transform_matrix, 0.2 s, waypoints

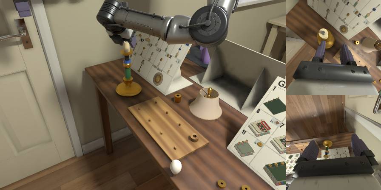R 634 -225 408, 0 0 -100, 0 -100 0, 94. L 304 -26 283, -53 -33 -78, -53 85 0, 43. Base. Camera 688 705 615, -43 -68 -59, -85 53 0
right matrix: 1.000 0.000 0.001 0.634 0.000 -1.000 0.000 -0.225 0.001 0.000 -1.000 0.408; gripper: 0.094
left matrix: -0.664 -0.530 -0.527 0.304 -0.412 0.848 -0.333 -0.026 0.624 -0.004 -0.781 0.283; gripper: 0.043
base: 0.000 0.000 0.000

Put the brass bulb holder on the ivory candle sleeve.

right matrix: 1.000 0.000 0.000 0.633 0.000 -1.000 0.000 -0.225 0.000 0.000 -1.000 0.408
left matrix: -0.766 -0.406 -0.499 0.278 -0.342 0.914 -0.220 -0.003 0.545 0.002 -0.838 0.255
